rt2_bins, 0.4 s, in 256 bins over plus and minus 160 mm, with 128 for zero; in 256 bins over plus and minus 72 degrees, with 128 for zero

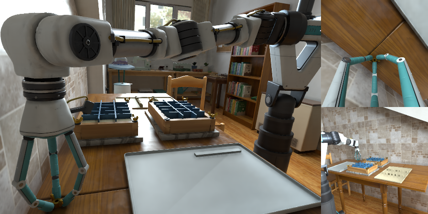R 537 -773 12, 0 -1 -100, 87 49 0, 13, tips 0 -13 200, 12 6 200, -11 7 200. Base. Camera 837 -587 288, -97 2 -26, 1 100 5

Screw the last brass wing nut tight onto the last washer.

0 128 128 128 128 128 128 255 128 131 127 125 126 126 130 126 126 128 128 128
